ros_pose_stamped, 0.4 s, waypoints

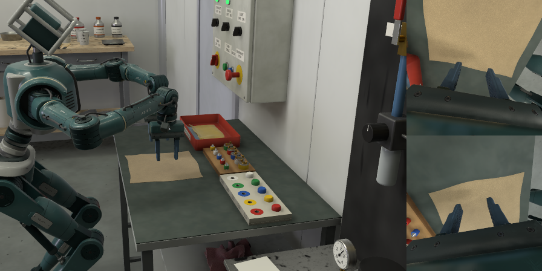R 445 -367 79, -1 0 -100, -100 2 1, 50. L 448 -183 81, 0 0 -100, -100 2 0, 50. Base. Camera 197 -1794 679, 24 91 -34, 97 -25 1
right_pose: {position: {x: 0.4445, y: -0.3674, z: 0.0786}, orientation: {x: 0.700, y: -0.714, z: -0.002, w: 0.005}}
right_gripper: {position: 0.0503}
left_pose: {position: {x: 0.4479, y: -0.1828, z: 0.0807}, orientation: {x: -0.699, y: 0.715, z: 0.000, w: 0.000}}
left_gripper: {position: 0.0503}
base: {forward: 0.0000, left: 0.0000, turn_left: 0.000}

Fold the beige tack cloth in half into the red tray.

right_pose: {position: {x: 0.4438, y: -0.3676, z: 0.0131}, orientation: {x: 0.700, y: -0.714, z: -0.001, w: 0.005}}
left_pose: {position: {x: 0.4479, y: -0.1822, z: 0.0134}, orientation: {x: -0.699, y: 0.715, z: 0.000, w: 0.000}}
base: {forward: 0.0000, left: -0.0002, turn_left: 0.000}
